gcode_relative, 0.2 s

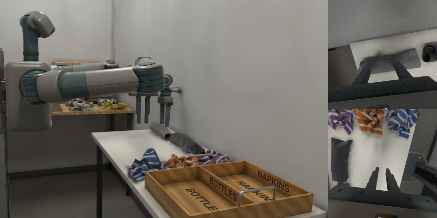R 521 -157 158, 0 0 -100, -100 1 0, 26. L 783 179 65, -1 0 -100, -2 -100 0, 70. Base. Camera 32 -1506 445, 40 90 -16, 92 -40 4

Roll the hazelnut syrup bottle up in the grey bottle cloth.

T2 G91 G1 X7.9 Y0.2 Z-2.1 A0.0 B0.0 C0.0 S70.2
